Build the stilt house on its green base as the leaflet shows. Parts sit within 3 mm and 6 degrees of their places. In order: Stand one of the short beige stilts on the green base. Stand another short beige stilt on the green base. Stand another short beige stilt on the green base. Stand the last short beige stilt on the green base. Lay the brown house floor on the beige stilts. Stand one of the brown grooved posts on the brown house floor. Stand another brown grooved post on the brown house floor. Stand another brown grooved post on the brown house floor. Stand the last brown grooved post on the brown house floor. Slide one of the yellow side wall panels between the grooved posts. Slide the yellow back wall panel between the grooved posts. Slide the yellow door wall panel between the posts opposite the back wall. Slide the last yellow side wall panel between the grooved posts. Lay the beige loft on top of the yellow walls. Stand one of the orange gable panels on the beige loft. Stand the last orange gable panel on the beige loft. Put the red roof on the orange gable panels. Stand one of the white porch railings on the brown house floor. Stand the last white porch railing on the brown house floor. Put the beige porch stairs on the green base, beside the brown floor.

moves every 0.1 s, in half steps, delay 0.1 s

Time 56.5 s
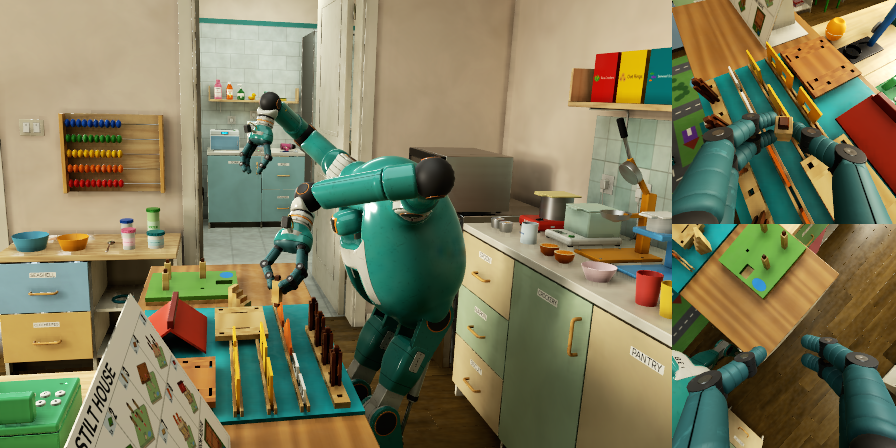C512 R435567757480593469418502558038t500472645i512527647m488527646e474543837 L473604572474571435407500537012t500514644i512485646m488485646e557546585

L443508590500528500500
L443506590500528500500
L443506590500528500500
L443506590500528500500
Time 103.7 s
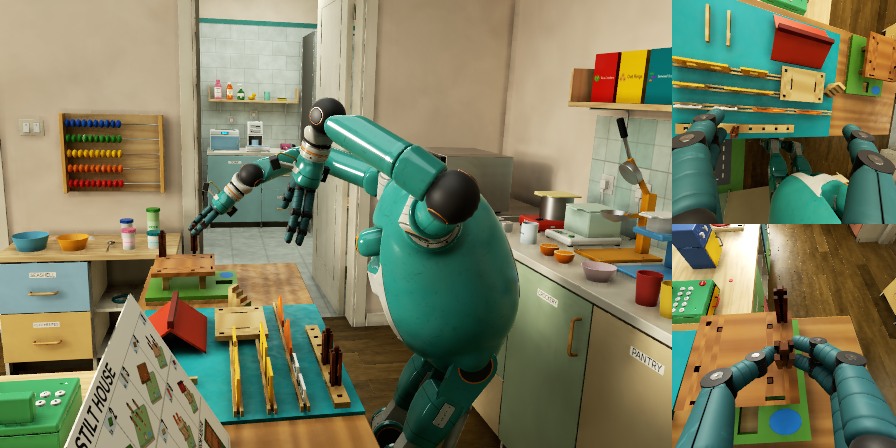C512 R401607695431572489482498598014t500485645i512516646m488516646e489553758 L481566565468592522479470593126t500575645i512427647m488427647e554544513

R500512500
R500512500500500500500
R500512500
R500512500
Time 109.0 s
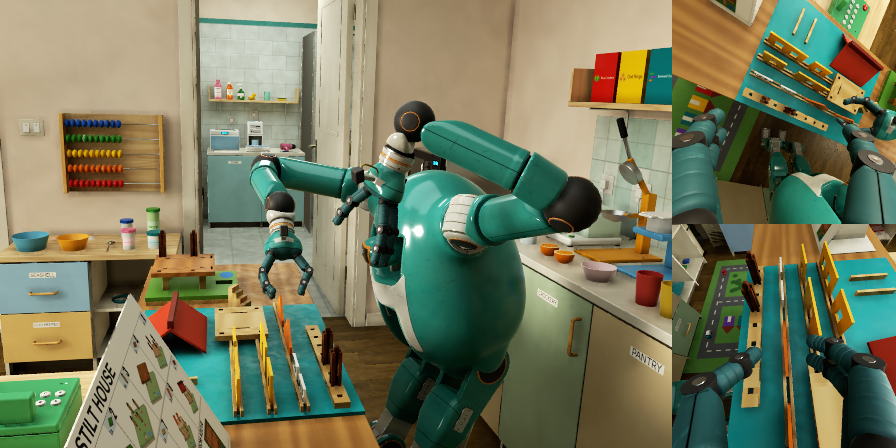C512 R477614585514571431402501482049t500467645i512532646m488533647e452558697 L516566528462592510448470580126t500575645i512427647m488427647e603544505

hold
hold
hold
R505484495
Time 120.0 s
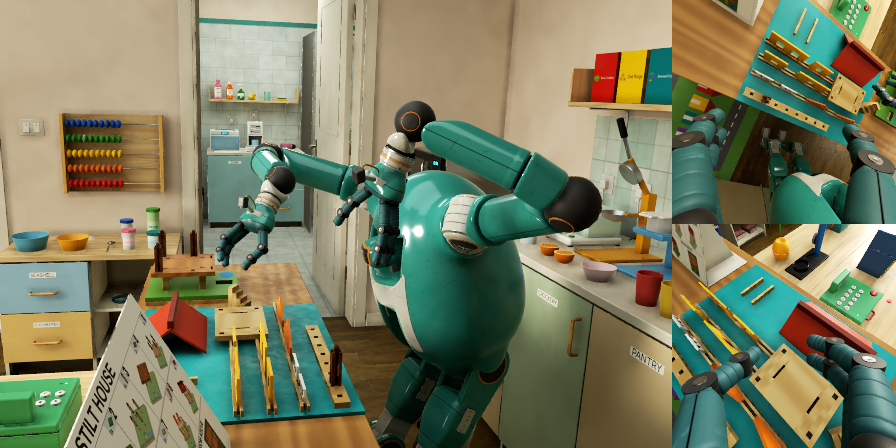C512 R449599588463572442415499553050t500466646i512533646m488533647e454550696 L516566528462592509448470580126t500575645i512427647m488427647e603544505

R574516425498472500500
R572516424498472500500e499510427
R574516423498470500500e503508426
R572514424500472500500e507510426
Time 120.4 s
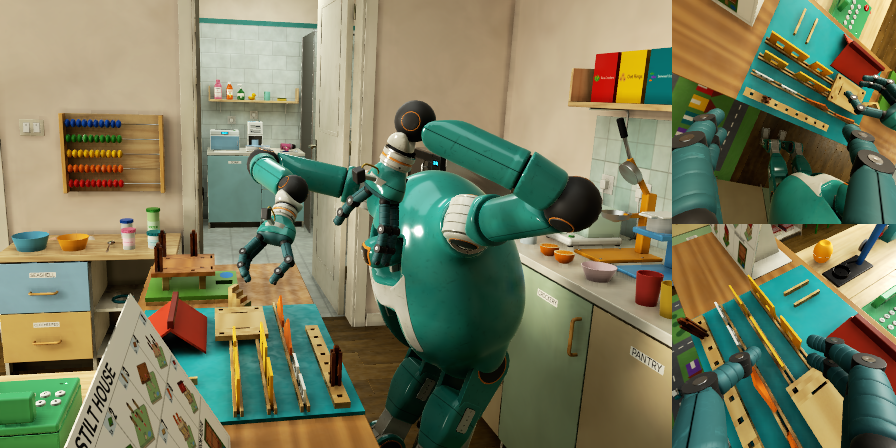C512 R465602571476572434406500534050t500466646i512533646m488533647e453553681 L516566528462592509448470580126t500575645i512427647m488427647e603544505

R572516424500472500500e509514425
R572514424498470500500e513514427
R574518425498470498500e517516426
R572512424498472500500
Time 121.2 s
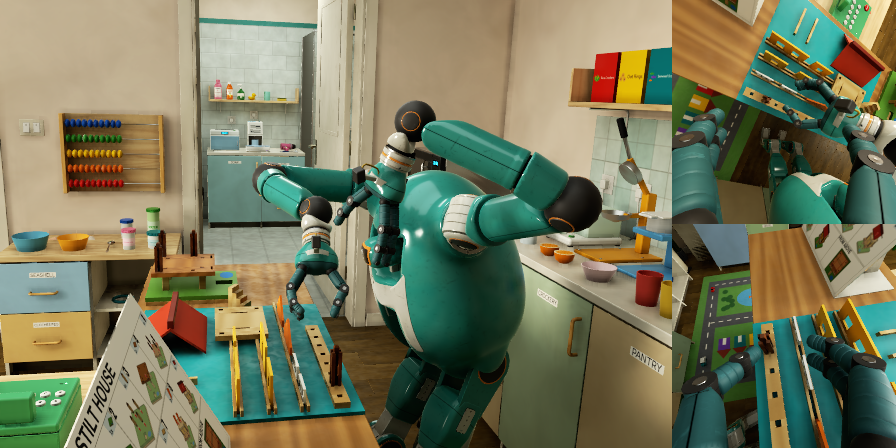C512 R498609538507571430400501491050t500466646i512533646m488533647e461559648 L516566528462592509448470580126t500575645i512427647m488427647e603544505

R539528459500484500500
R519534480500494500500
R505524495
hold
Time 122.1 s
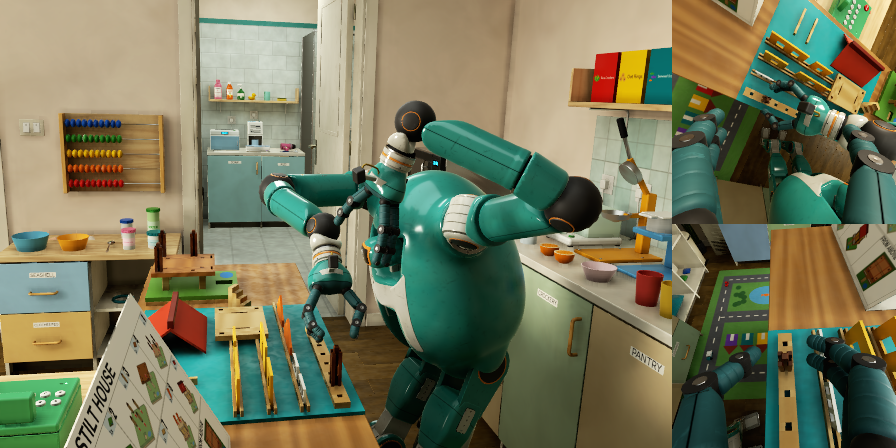C512 R505616530514570430402501481049t500466646i512533646m488533647e467565637 L516566528462592510448470580126t500575645i512427647m488427647e603544505

R500540500t500513500i500488500m500488500
R498542500t500513500i500488500m500488500
R498538500t500506500i500489500m500489500
R500528500t500506500i500495500m500495500
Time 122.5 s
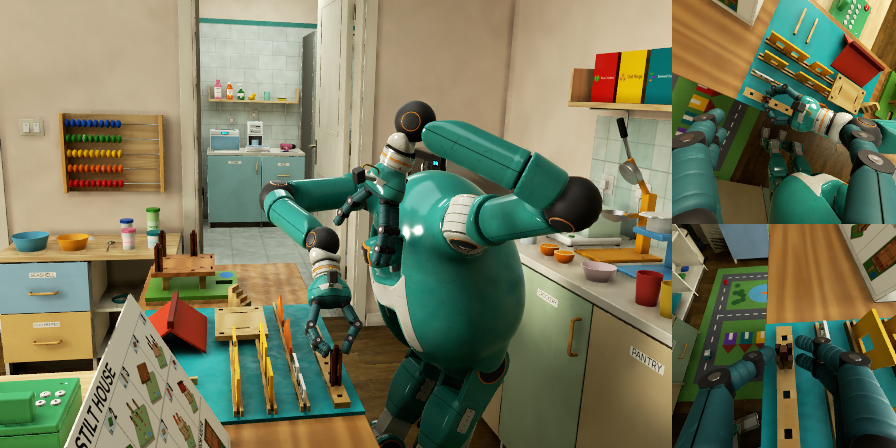C512 R505624530514571431402501481019t500482646i512518647m488519647e467569637 L516566528462592510448470580126t500575645i512427647m488427647e603544505

R500518500t500502499i500500499m500499499
Rt500512495i500495497m500494497
R500500500500498500500t500519491i500488495m500487495
Rt500523489i500483494m500483493
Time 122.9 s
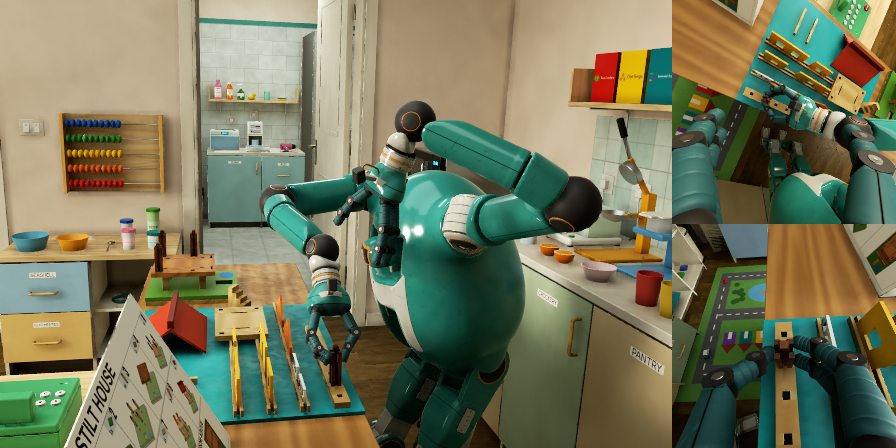C512 R505627530514571431402501481015t500484645i512517646m488517646e467572637 L516566528462592510448470580126t500575645i512427647m488427647e603544505

Rt500522489i500482493m500482493
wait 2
R500500500
R500498500
R500484500e502484500
R500468500e500472502
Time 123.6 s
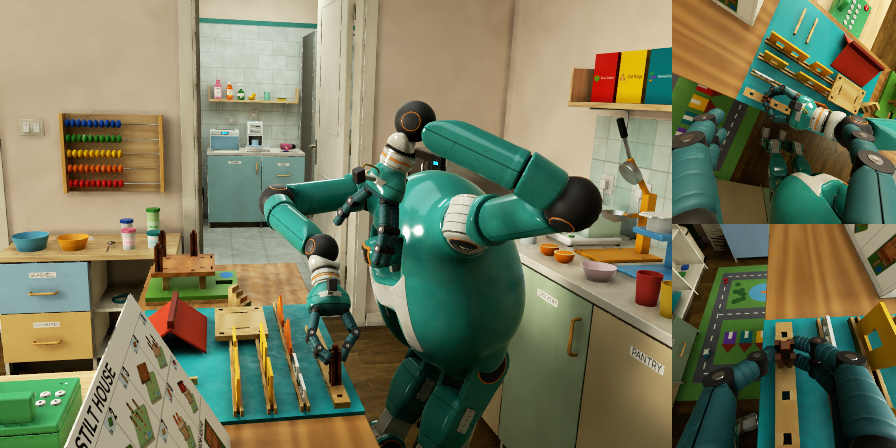C512 R505627530515571431402501480014t500485645i512516646m488516646e467572637 L516566528462592510448470580126t500575645i512427647m488427647e603544505

R497450506500502500500
R490444517500506498500
R467444540500516500500
R449460566500524500500
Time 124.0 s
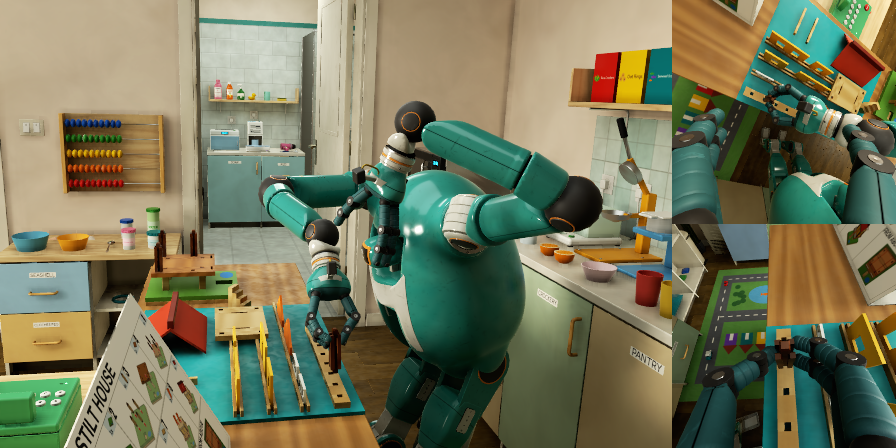C512 R504617531513570430402501482014t500485645i512516646m488516646e466565639 L516566528462592510448470580126t500575645i512427647m488427647e603544505

R439470581500528500500
R439472583500528500500
R439472581502528500500
R439476581502528500500e476476576
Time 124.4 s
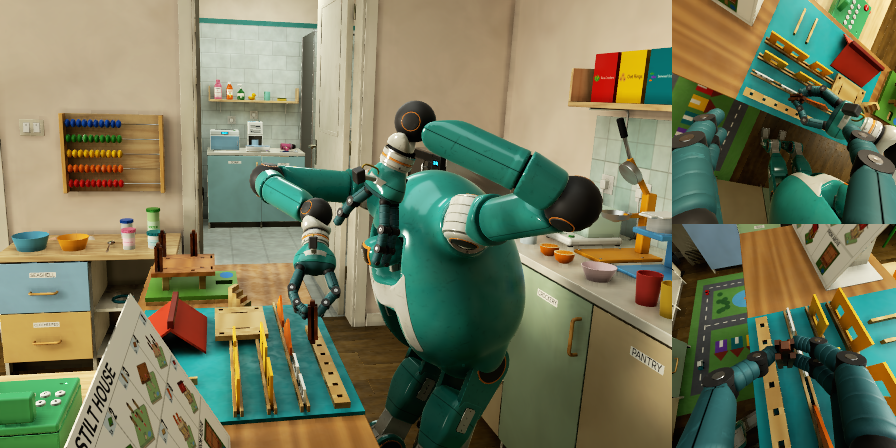C512 R492609547499570429400501502013t500485645i512516646m488516646e458559654 L516566528462592510448470580126t500575645i512427647m488427647e603544505

R439480581500530500500e482476576
R439482583500530500500
R439482583502530500500
R439488583502530498500
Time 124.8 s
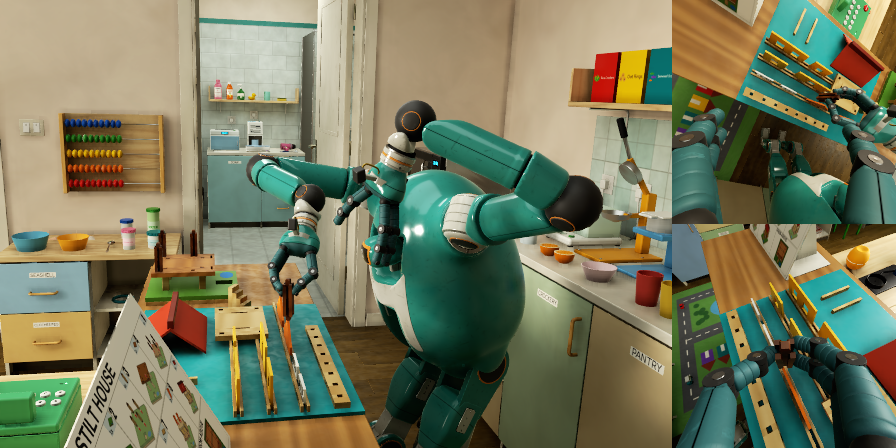C512 R478604565484570431403501524013t500485645i512516646m488516646e453555671 L516566528462592510448470580126t500575645i512427647m488427647e603544505

R437488583502528500500
R437492583502528500500e502484577
R439492583500530500500
R439496583500530500500
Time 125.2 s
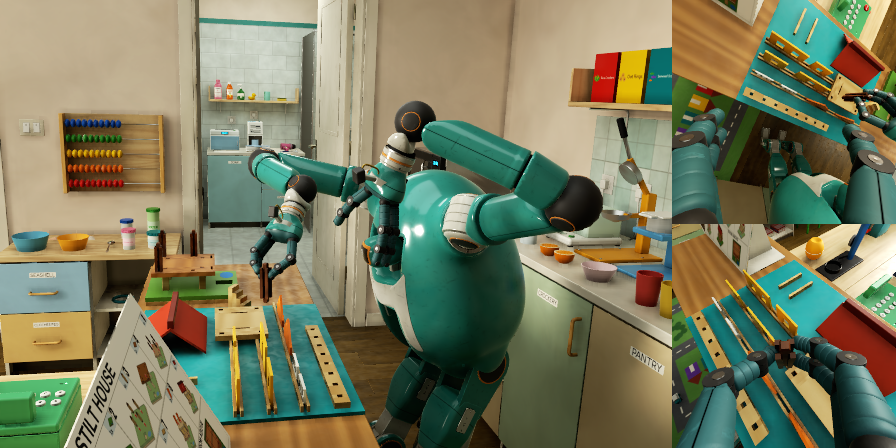C512 R465602584469571437410501544013t500485645i512516646m488516646e453552689 L516566528462592510448470580126t500575645i512427647m488427647e603544505

R438498581500530500500
R435498583502530500500
R437496581502530500500e520492569
R437496581500530500500e524490567
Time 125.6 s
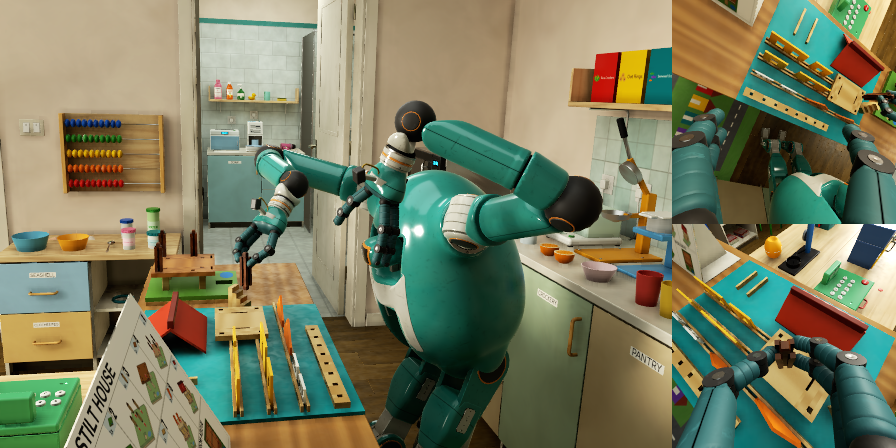C512 R451601602456571445423501563013t500485645i512516646m488516646e455552705 L516566528462592510448470580126t500575645i512427647m488427647e603544505

R439496583500530500500e527494562
R437496583500530500500e529494562
R437492581500530502500i500482493m500481492
R437494581502530500500
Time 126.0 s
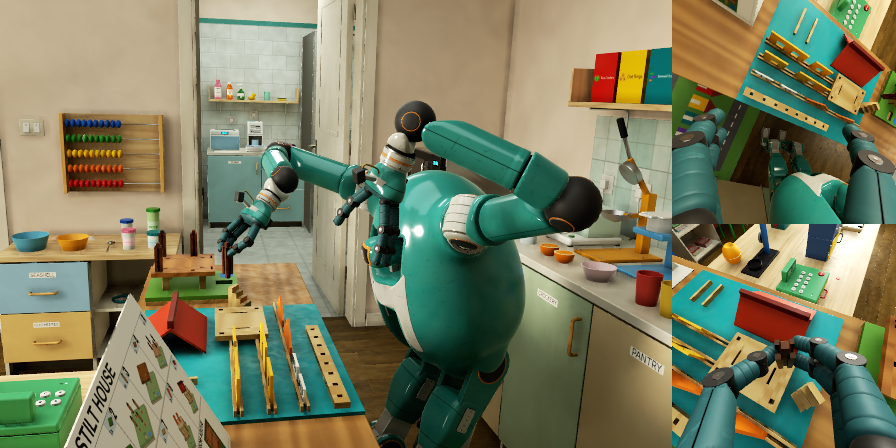C512 R437600621445571456439501579013t500485645i512516646m488516646e461550720 L516566528462592510448470580126t500575645i512427647m488427647e603544505

R437494583502530500500
R435494583500530500500
R435494583500530500500
R438496579500528500500
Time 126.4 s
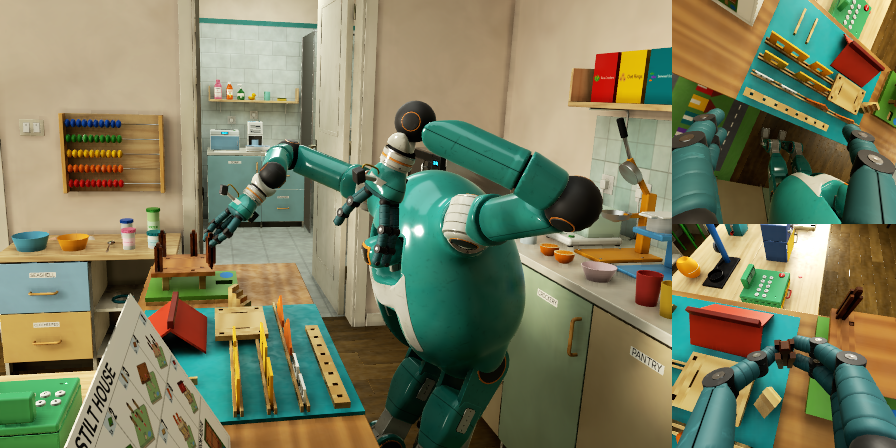C512 R423599640436571470458500591013t500485645i512516646m488516646e468550731 L516566528462592510448470580126t500575645i512427647m488427647e603544505

R440506575500528500500e521496525
R447516566500524502500
R467528542500516502500
R486536518
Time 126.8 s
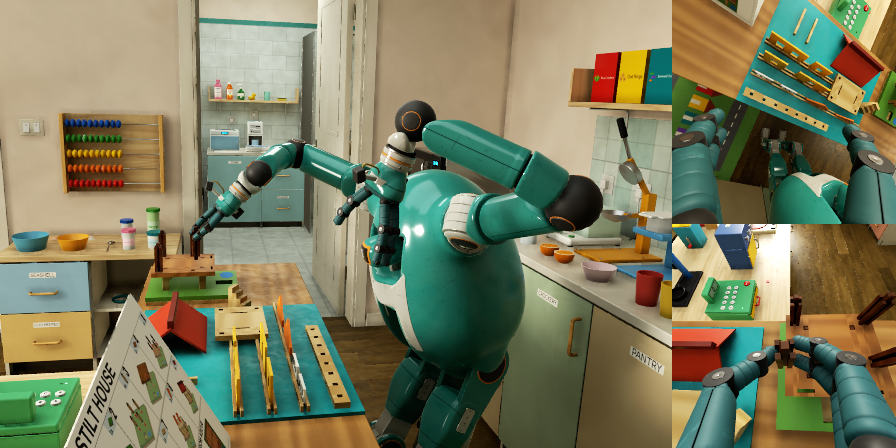C512 R410600656431571483477500597013t500485645i512516646m488516646e472550737 L516566528462592510448470580126t500575645i512427647m488427647e603544505

R498524504
hold
hold
hold
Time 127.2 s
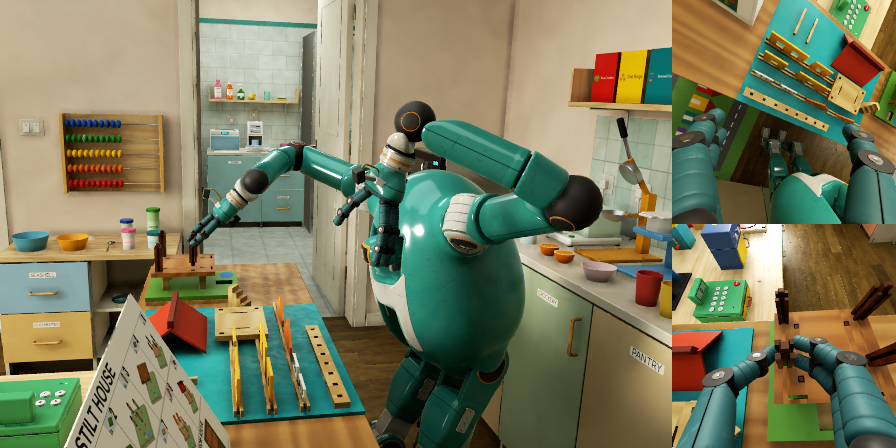C512 R408605659431571485480500598013t500485645i512516646m488516646e472552737 L516566528462592510448470580126t500575645i512427647m488427647e603544505

hold
R498502498502502500500
R498506498504504499500
R498510498506504499500
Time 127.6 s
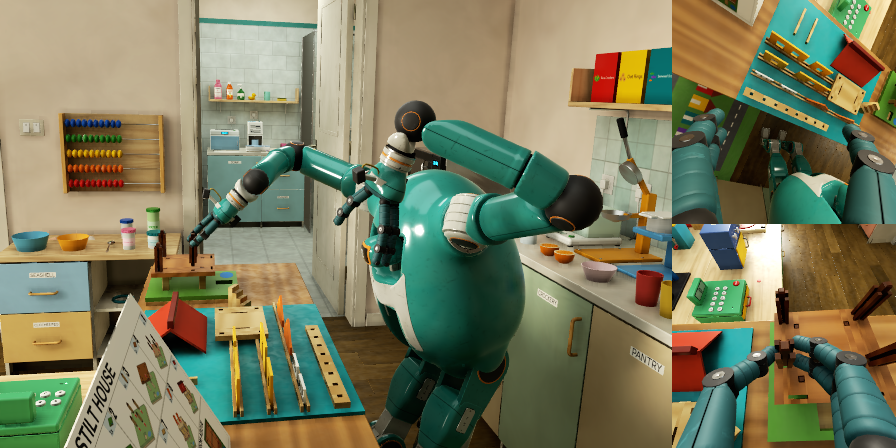C512 R408605658431571487481499598013t500485645i512516646m488516646e472552736 L516566528462592509448470580126t500575645i512427647m488427647e603544505

R500510498506504501500
R500512498
R500512498502502498500
R500512500
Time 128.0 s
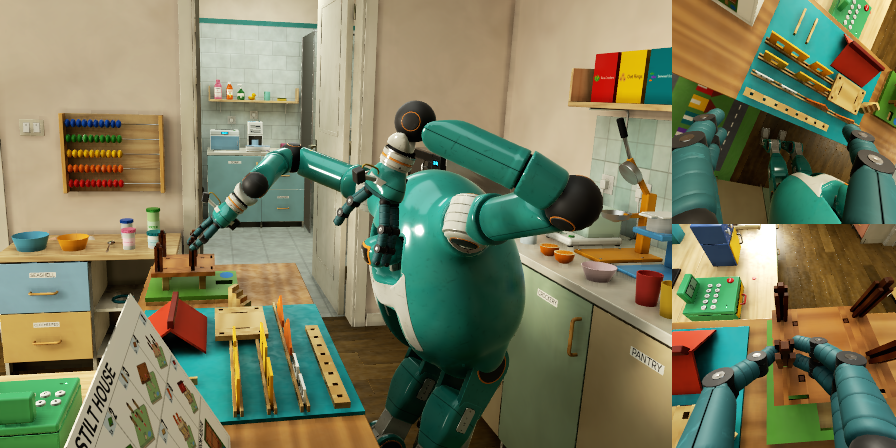C512 R408608658430571491483496598013t500485645i512516646m488516646e469553734 L516566528462592510448470580126t500575645i512427647m488427647e603544505

R500512500
R500512500
R500512500
R500510500
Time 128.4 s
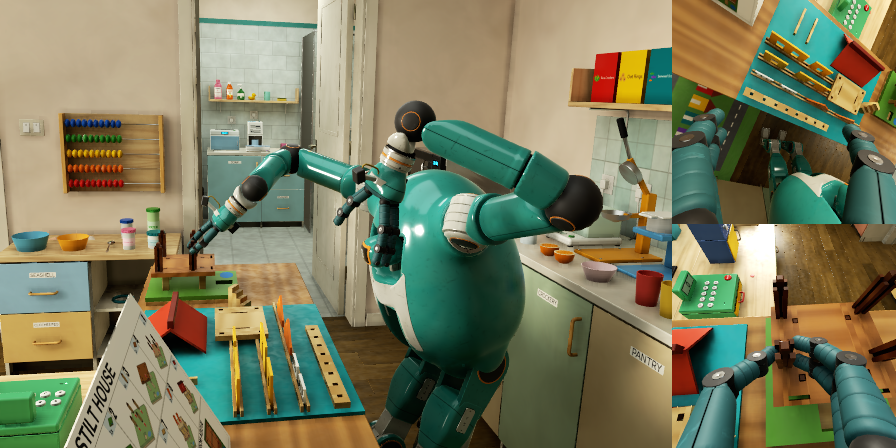C512 R408610658431572492483496599013t500485645i512516646m488516646e468554733 L516566528462592510448470580126t500575645i512427647m488427647e603544505

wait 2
Rt500513495i500489496m500488496
R500500500t500502499i500498499m500498499
Rt500499500i500501500m500501500
R500496500t500498500i500502500m500502500
R500480500t500497500i500503500m500503500
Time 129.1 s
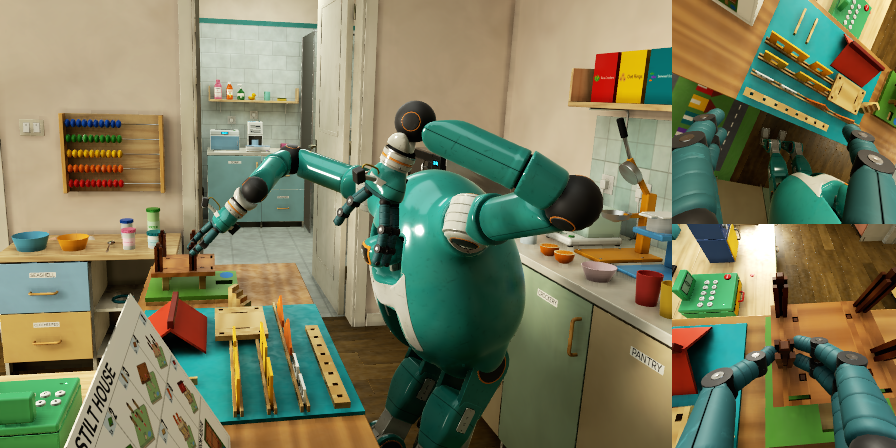C512 R408611658431572491483496599016t500484645i512517646m488517647e468554733 L516566528462592510448470580126t500575645i512427647m488427647e603544505

R500456498t500493500i500506500m500506500
R503430494498502500500t500491500i500507500m500507500
R506416487498504498500i500505500m500505500e501468490
R515432464495514491500e483472462 Le498502500
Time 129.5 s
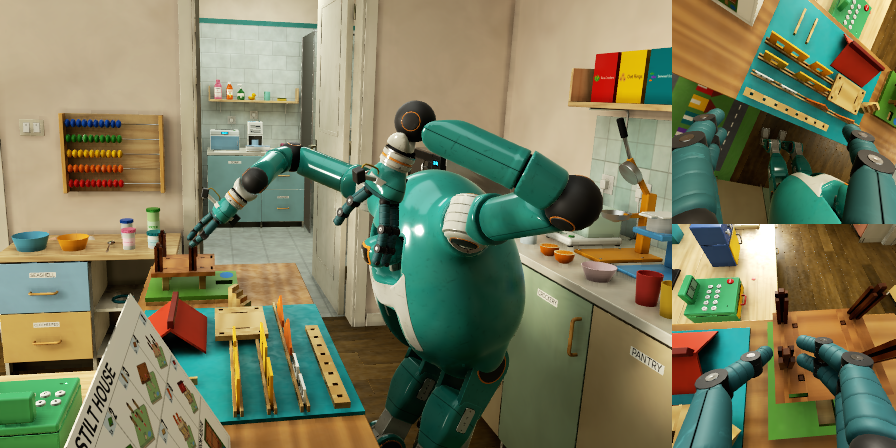C512 R409602657431572491484496599028t500477645i512523646m488523647e469551734 L516566528462592510448470580126t500575645i512427647m488427647e603544505

R526462439490524483500e462482435
R529494427489528478500e454496420
R529498427488530482500e460494418
R531512427488530480500e464498417
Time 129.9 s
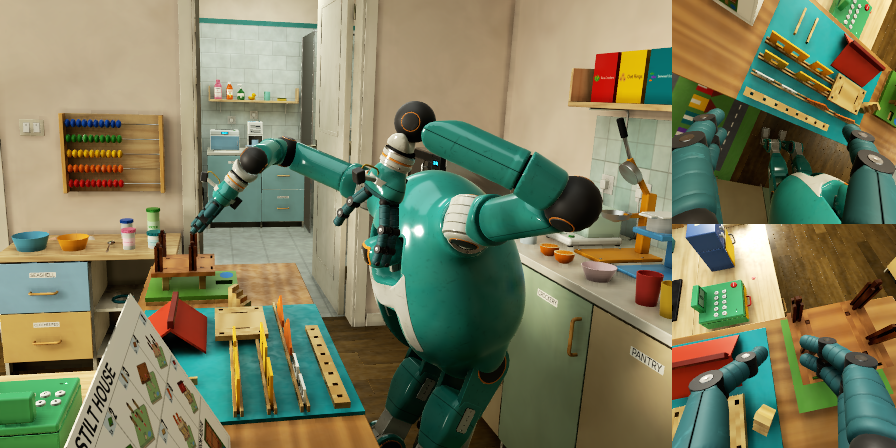C512 R413593646438578496499504600035t500473645i512525646m488525647e463547722 L516566528462592509448470580126t500575645i512427647m488427647e603544505

R531514427486530480500
R530514425486528482500
R529522427488528480500
R529520427488528480500
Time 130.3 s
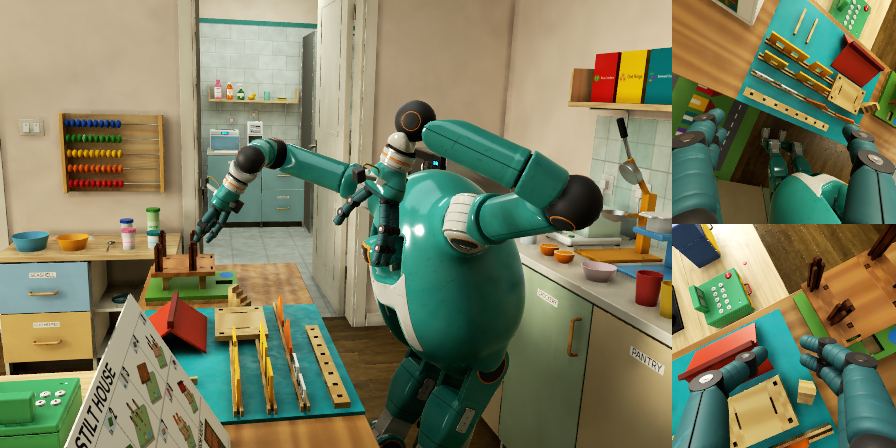C512 R420596630449586501522512597035t500473645i512525646m488525647e456548704 L516566528462592509448470580126t500575645i512427647m488427647e603544505

R529520427486528480500
R529518429486528480500
R529518429486530480500
R529518427486530480500
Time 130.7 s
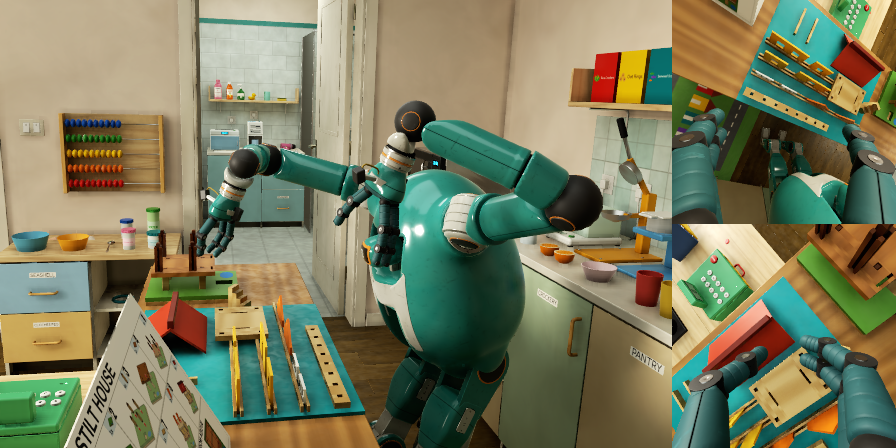C512 R427600615463593502545515588035t500473645i512525646m488525647e453550687 L516566528462592509448470580126t500575645i512427647m488427647e603544505

R529518429488528480500
R529516427488528480500
R529516429486528482500
R529516429486528482500e509512445
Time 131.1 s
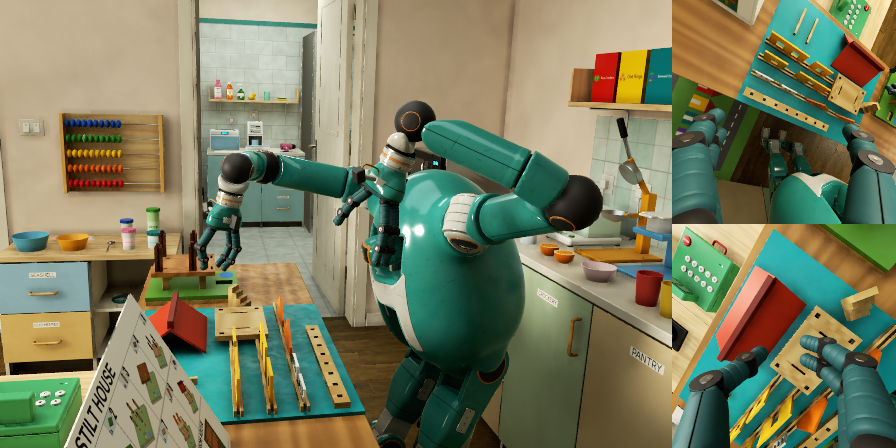C512 R434604599478598500565514574035t500473645i512525646m488525647e454554672 L516566528462592509448470580126t500575645i512427647m488427647e603544505

R529518429486528480500e511512445
R529516427486528480500
R527514429486528482500
R529516429486530482500
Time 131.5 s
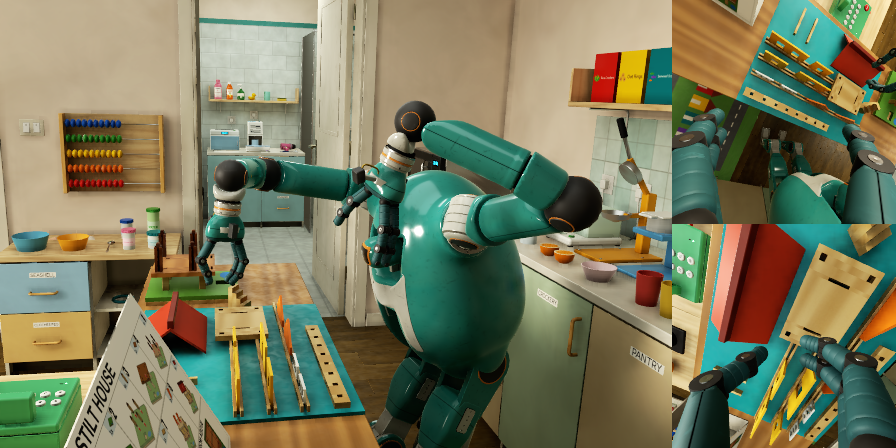C512 R440608583492599494582510557035t500473645i512525646m488525647e456557659 L516566528462592509448470580126t500575645i512427647m488427647e603544505

R529518429486530480500
R529518429486528480500
R529520429486528480500
R528530435488526482500
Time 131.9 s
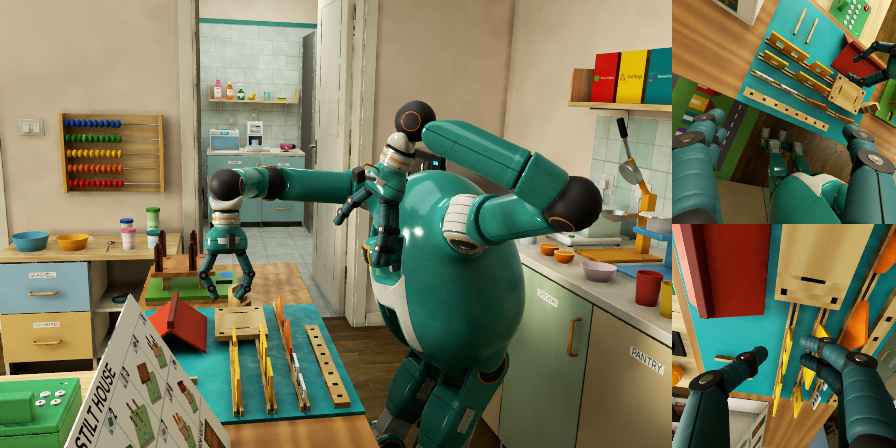C512 R447612567504599485593502537035t500473645i512525646m488525647e460562648 L516566528462592509448470580126t500575645i512427647m488427647e603544505

R525540443490524485500
R515542464493514491500
R504538486496506498500
R500524498498502500500
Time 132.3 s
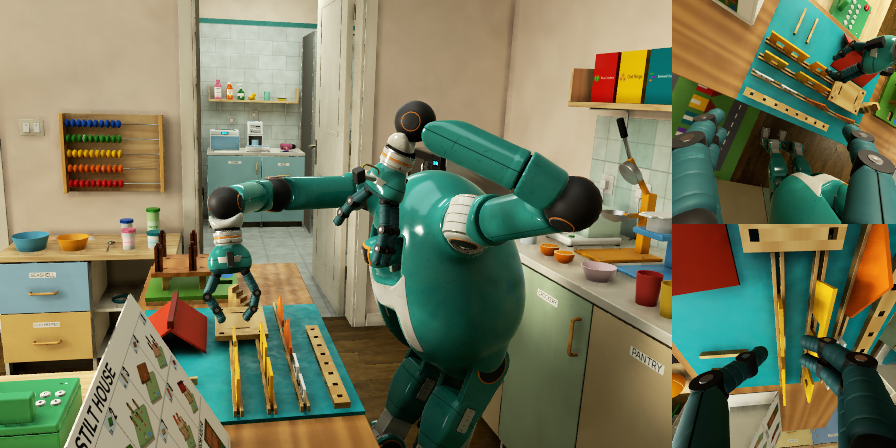C512 R452619555512597477597493521035t500473645i512525646m488525647e465567640 L516566528462592509448470580126t500575645i512427647m488427647e603544505

hold
hold
hold
hold
R500516502t500505500i500496500m500495500
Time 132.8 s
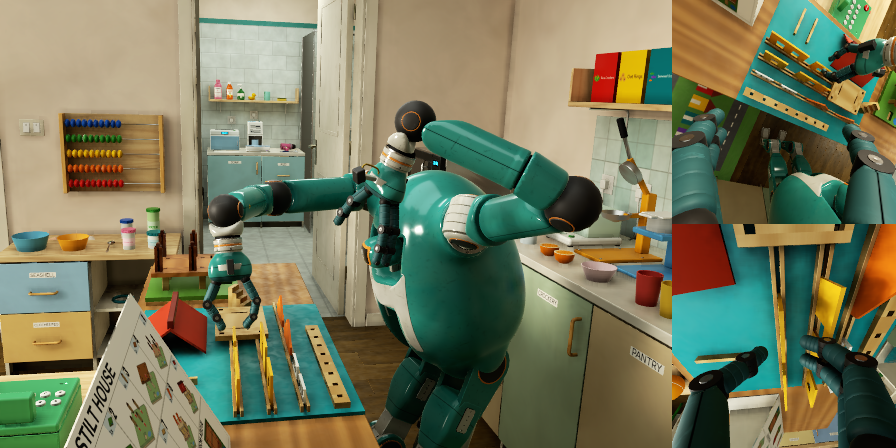C512 R452622555512596476598493520035t500473645i512525646m488525647e464569641 L516566528462592510448470580126t500575645i512427647m488427647e603544505

R500530502500500502500
R498534502t500505500i500496500m500495500
R498526502500500502500t500505500i500496500m500495500
R500516500t500505500i500496500m500495500
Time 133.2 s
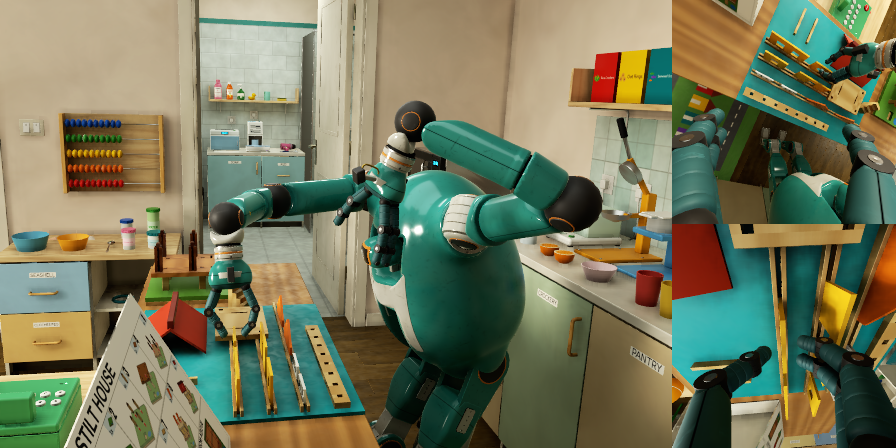C512 R452627555511596476598494520026t500478645i512522646m488521647e464572641 L516566528462592510448470580126t500575645i512427647m488427647e603544505

Rt500505500i500496500m500495500
Rt500505500i500496500m500495500
Rt500505500i500496500m500495500
Rt500505500i500496500m500495500
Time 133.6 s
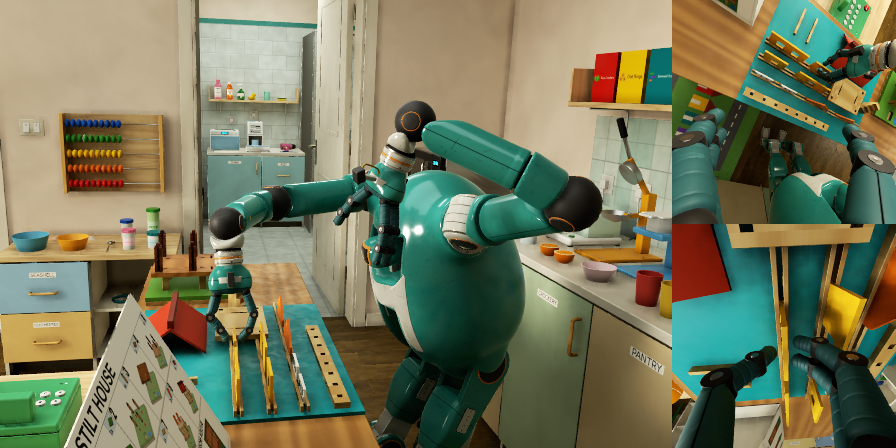C512 R452629555510597476598495520015t500484645i512517646m488515647e464573641 L516566528462592510448470580126t500575645i512427647m488427647e603544505

Rt500505500i500496500m500495500
Rt500505500i500496500m500495500
Rt500505500i500496500m500494500
Rt500499500i500496500m500499499
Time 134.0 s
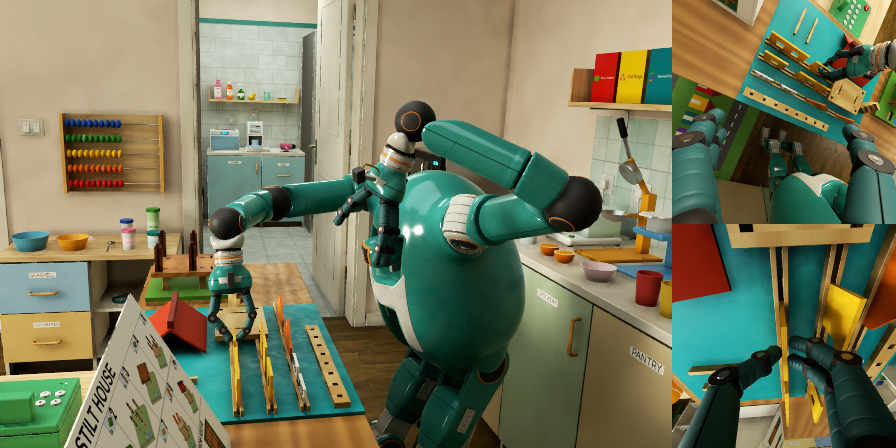C512 R452629555510597476598495520004t500490646i512513646m488510647e464573641 L516566528462592510448470580126t500575645i512427647m488427647e603544505

Rt500499500i500496500
Ri500495500m500500499
Rt500502499i500500499m500499500
Rt500511495i500495497m500493497
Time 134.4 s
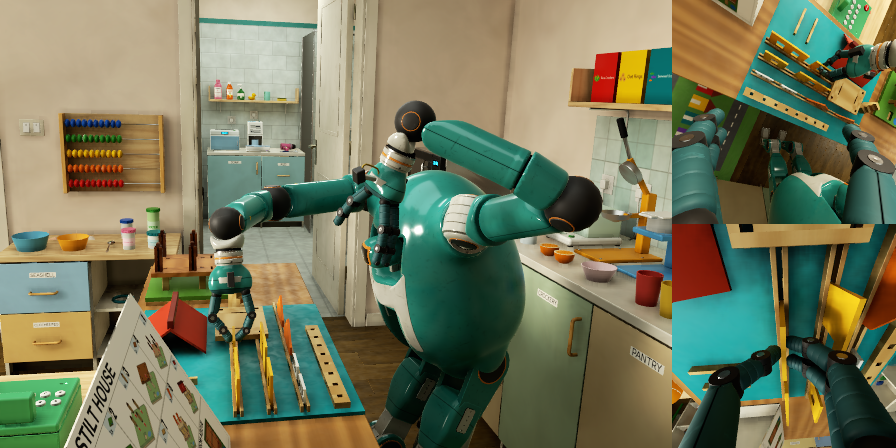C512 R452629555510597476598495520003t500489646i512509647m488509647e464573641 L516566528462592510448470580126t500575645i512427647m488427647e603544505

Rt500519491i500488494m500486494
Rt500523487i500483492m500482491
Rt500521488
R500498500i500483492
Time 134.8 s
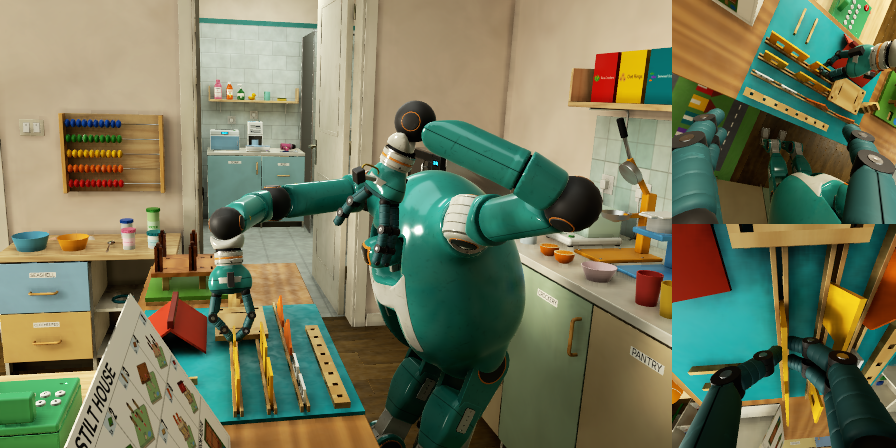C512 R452629555510597476598495520000t500492645i512509646m488508646e464573641 L516566528462592510448470580126t500575645i512427647m488427647e603544505

R500484500
R500466500
R500448502
R500432504500502500500
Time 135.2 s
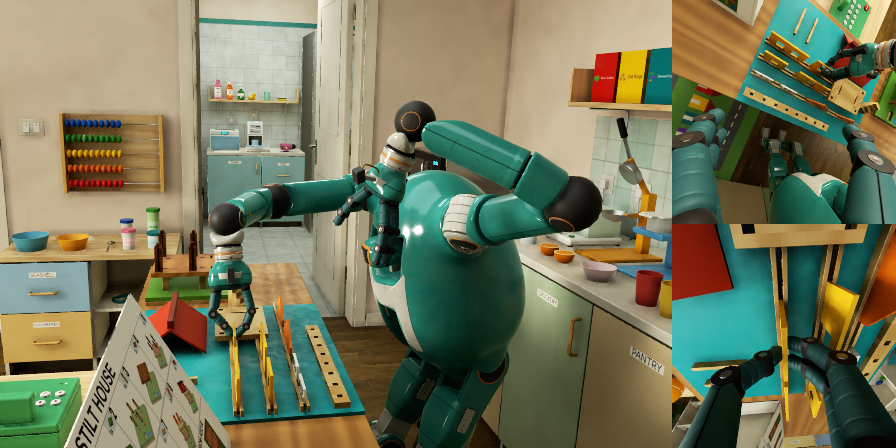C512 R452626555510596476598494520000t500492645i512509646m488508646e464571641 L516566528462592510448470580126t500575645i512427647m488427647e603544505

R494418517500506500500
R486416534500512500500
R472436561500520500500
R463460584500526500500
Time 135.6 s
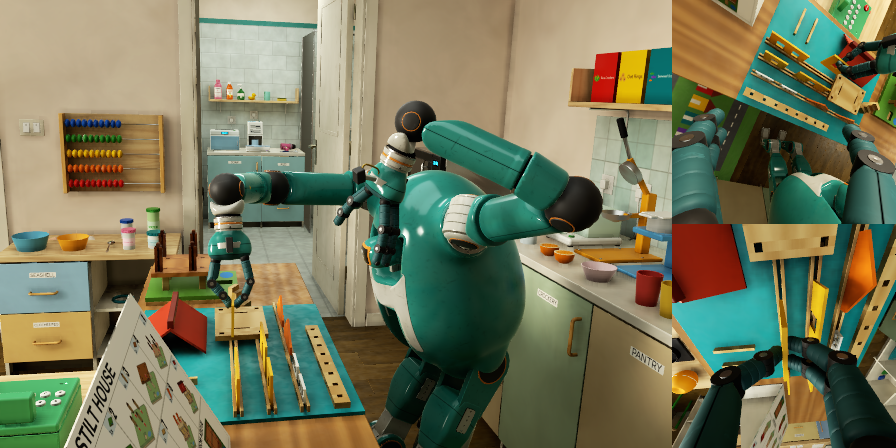C512 R450609559509596475599495515000t500492645i512509646m488508646e462562645 L516566528462592510448470580126t500575645i512427647m488427647e603544505

R458474594500530498500
R456476595500530498500
R458478594500530498500
R458476594500530498500
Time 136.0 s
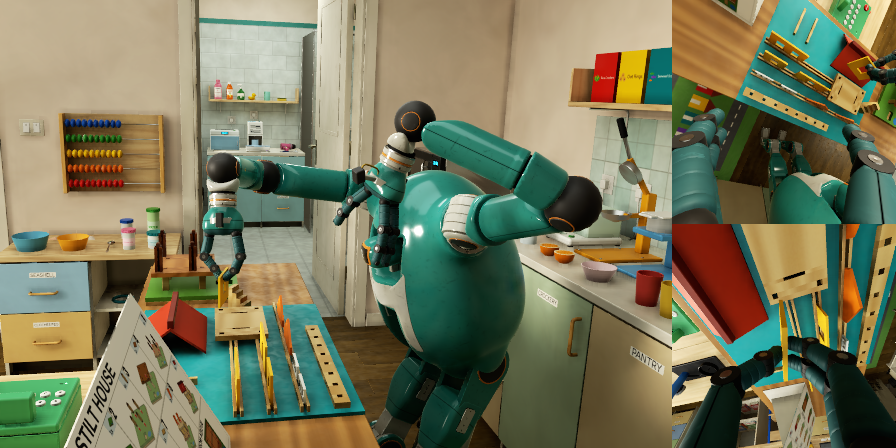C512 R441602578503596474600495494000t500492645i512509646m488508646e454559665 L516566528462592510448470580126t500575645i512427647m488427647e603544505

R458476596502530498500
R458478594502530500500
R458476594500530500500
R458476594500530500500
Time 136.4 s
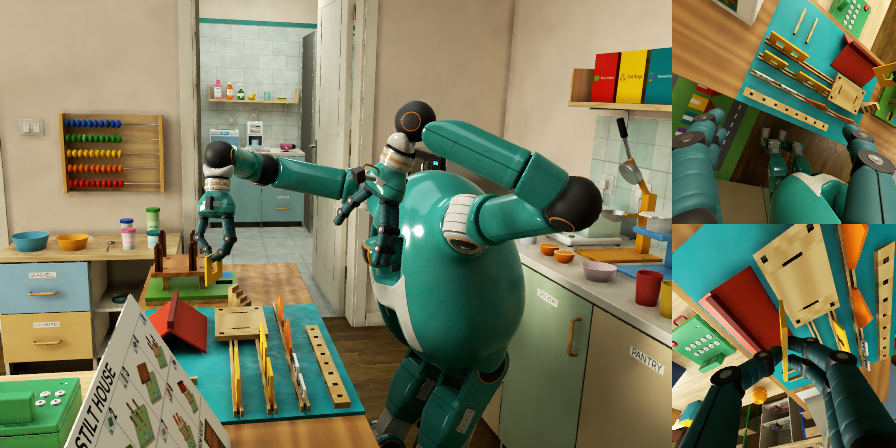C512 R432597599497597474596495471000t500492645i512509646m488508646e452556684 L516566528462592510448470580126t500575645i512427647m488427647e603544505

R458476594500530498500
R456474593500532498500
R456474593500532500500
R458474594500530500500
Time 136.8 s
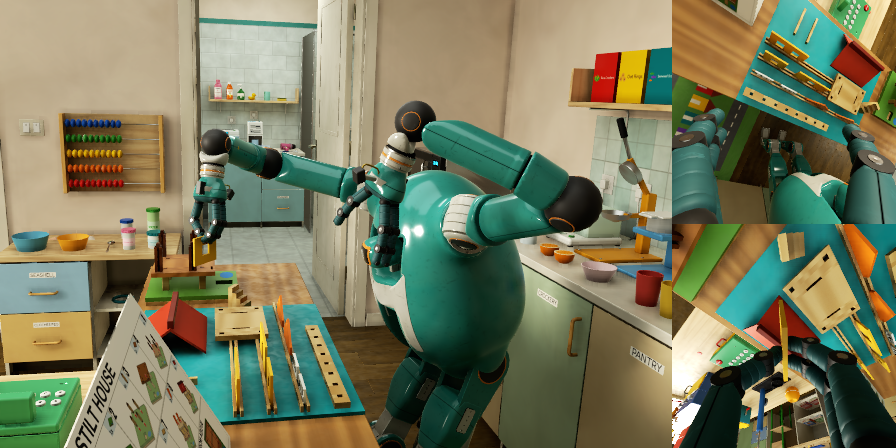C512 R423591619492596475586494450000t500492645i512509646m488508646e454554701 L516566528462592510448470580126t500575645i512427647m488427647e603544505

R458476594500530498500
R458478594500530498500t500520489m500481491
R456480593502530500500
R456480595502530500500
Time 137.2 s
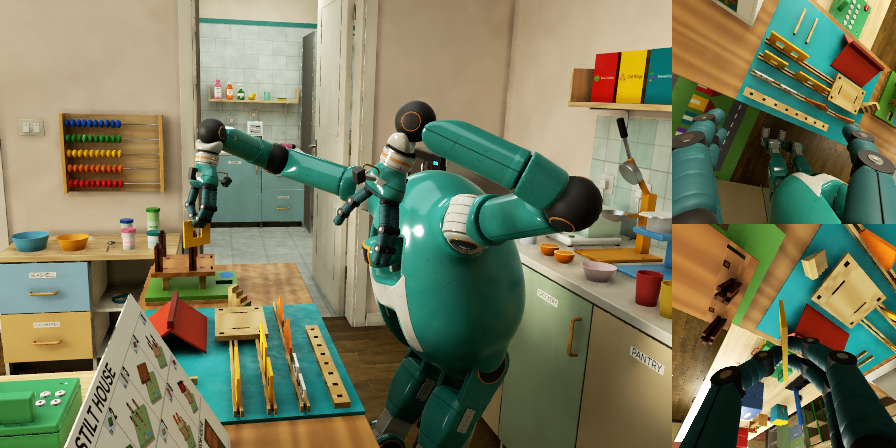C512 R414586640487596477573494432000t500492645i512509646m488508646e458552714 L516566528462592510448470580126t500575645i512427647m488427647e603544505

R458482594500532500500
R458486594500532500500
R456488595500532500500
R456490595500530500500
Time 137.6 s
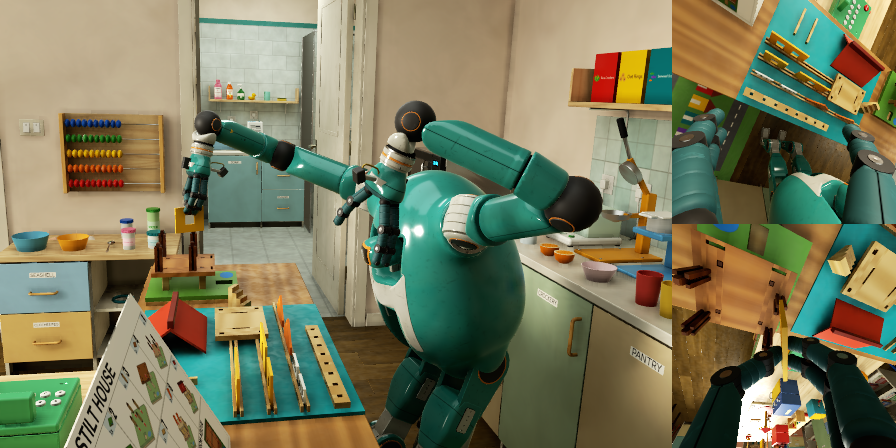C512 R404582661482597481554494416000t500492645i512509646m488508646e463550723 L516566528462592510448470580126t500575645i512427647m488427647e603544505

R456490595500530500500
R454494595500532500500
R457506587502530500500
R464518576502526500500
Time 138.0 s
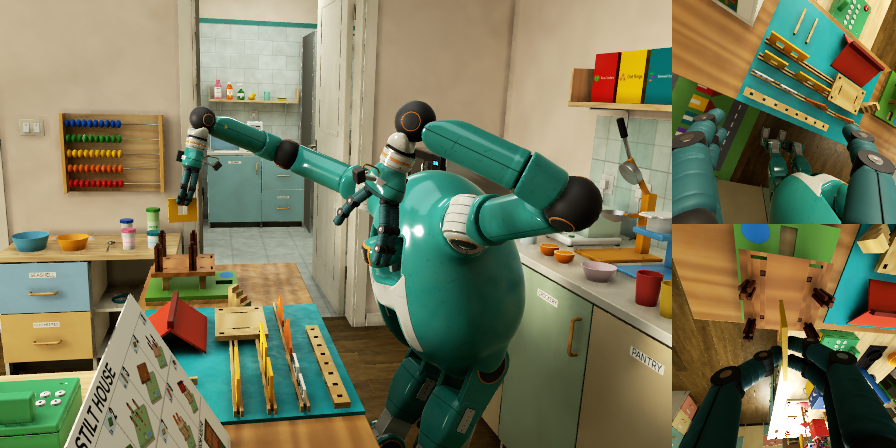C512 R395580682478597485534493406000t500492645i512509646m488508646e466550728 L516566528462592510448470580126t500575645i512427647m488427647e603544505

R478530548500516500500
R489536521e508502513
R497522506502502502500e507498509
R500506500
